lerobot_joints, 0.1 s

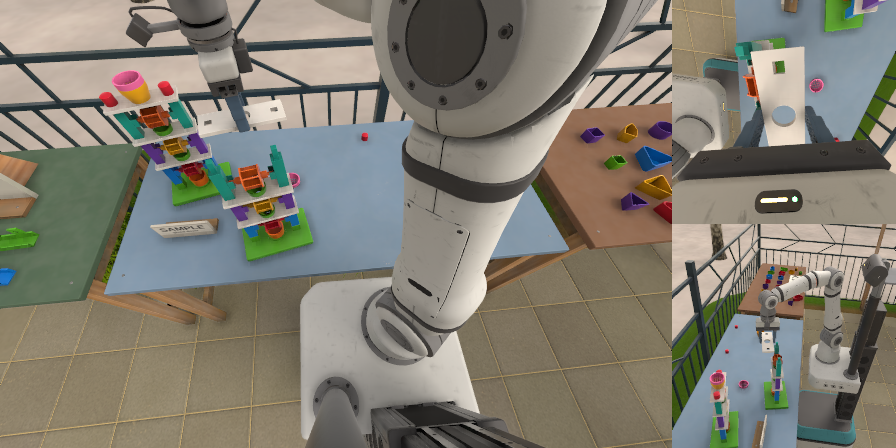R joints -40 7 94 0 79 116, 413 293 391, 0 -1 -100, 97 23 0, 55. Torso joints 410. Base. Camera -11 145 704, 49 -4 -87, -8 -100 0
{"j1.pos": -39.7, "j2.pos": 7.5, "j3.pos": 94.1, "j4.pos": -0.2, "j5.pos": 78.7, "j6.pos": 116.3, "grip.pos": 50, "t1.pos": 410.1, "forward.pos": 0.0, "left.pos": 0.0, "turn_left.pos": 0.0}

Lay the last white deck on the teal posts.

{"j1.pos": -42.1, "j2.pos": 7.8, "j3.pos": 93.6, "j4.pos": -0.2, "j5.pos": 78.9, "j6.pos": 119.1, "grip.pos": 43, "t1.pos": 410.1, "forward.pos": 0.0, "left.pos": 0.0, "turn_left.pos": 0.0}
